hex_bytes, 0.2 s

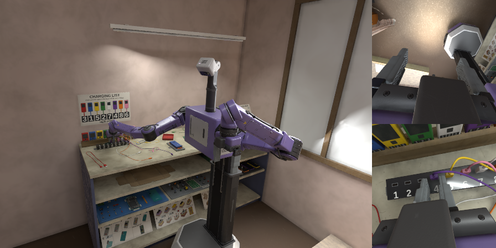R -583 687 1680, -34 76 55, 85 0 52, 21. L 167 403 776, 0 100 0, -50 0 87, 94. Base. Camera 753, 1 30 95, 100 -4 0

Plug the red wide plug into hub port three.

8207E56EC82480483EC75800800800800800800000800800800
